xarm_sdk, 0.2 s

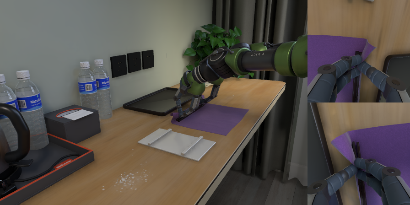R 501 -82 785, 35 -1 -94, -94 2 -35, 0, tips 0 -11 145, 12 1 145, -12 2 146. L 500 90 786, 35 0 -94, 94 0 35, 0, tips 0 8 146, 12 -3 147, -12 -3 148. Base. Camera 96 793 1077, 58 -76 -30, -80 -59 -4
right.set_servo_cartesian([500.7, -82.2, 784.9, -159.3, -0.1, -91.2])
right.set_gripper_position(0)
right.move_thumb(0.0, -11.3, 144.6)
right.move_index(11.5, 1.3, 145.4)
right.move_middle(-11.5, 1.7, 146.0)
left.set_servo_cartesian([500.0, 89.9, 785.9, 159.3, -0.2, 89.9])
left.set_gripper_position(0)
left.move_thumb(0.0, 8.1, 146.4)
left.move_index(11.5, -3.1, 147.4)
left.move_middle(-11.5, -2.8, 147.6)
base.move(0.0, 0.0, 0.0)

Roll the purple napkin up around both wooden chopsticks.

right.set_servo_cartesian([486.3, -81.1, 775.2, -152.1, 0.0, -90.6])
right.set_gripper_position(1)
right.move_thumb(0.0, -7.2, 142.9)
right.move_index(11.5, -1.7, 144.1)
right.move_middle(-11.5, -0.7, 144.4)
left.set_servo_cartesian([485.9, 89.5, 776.4, 152.5, 0.4, 89.5])
left.move_thumb(0.0, -1.2, 142.6)
left.move_index(11.5, 5.2, 143.8)
left.move_middle(-11.5, 5.4, 144.0)
base.move(0.1, 0.0, 0.0)
